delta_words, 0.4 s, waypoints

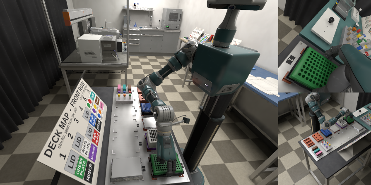R 151 572 316, 0 100 0, 10 0 -99, 79, tips 15 -1 124, 24 93 125, 7 94 125, -10 43 56, -22 42 51. Base. Camera 613, 3 55 84, 100 -5 0

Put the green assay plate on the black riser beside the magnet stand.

R left 1 up 18 open 6t500497500i500503500m500503500r500500500l500500500
